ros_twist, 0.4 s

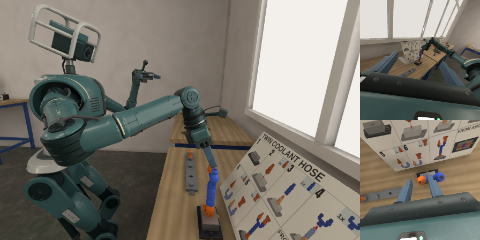R 524 -483 212, 40 -13 -91, -32 -95 0, 39. L 409 130 461, 30 -95 -7, -95 -30 4, 110. Base. Camera 285 -912 455, 28 93 -24, 96 -28 3

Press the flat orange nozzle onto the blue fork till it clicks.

right_twist: {linear: {x: 0.022, y: 0.113, z: 0.075}, angular: {x: 0.00, y: -0.01, z: 0.02}}
right_gripper: {position: 0.052}
left_twist: {linear: {x: 0.000, y: 0.000, z: 0.000}, angular: {x: 0.00, y: 0.00, z: 0.00}}
left_gripper: {position: 0.110}
cmd_vel: {linear: {x: 0.000, y: 0.000}, angular: {z: 0.000}}
